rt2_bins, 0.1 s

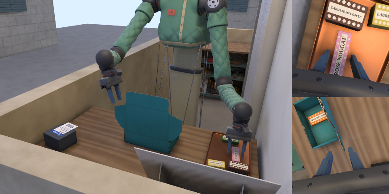R 928 38 235, 1 31 -95, 100 -5 0, 40. L 749 611 22, 26 6 -97, 23 -97 0, 52. Base. Camera 1795 709 709, -80 -46 -39, -51 86 2

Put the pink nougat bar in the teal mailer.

0 128 128 128 128 128 128 162 128 128 128 128 128 128 204 128 128 128
